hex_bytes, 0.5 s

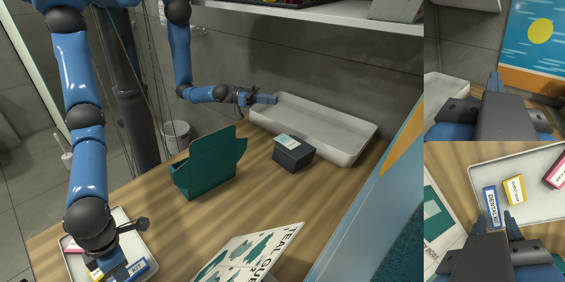R -236 593 236, 0 100 0, -64 0 77, 43. L 224 376 717, 83 -13 -54, -54 0 -84, 0. Base. Camera 668, 0 62 79, 100 0 0

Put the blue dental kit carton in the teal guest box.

7ED81EA4792E85A7F390C800800800800800800F48800800800
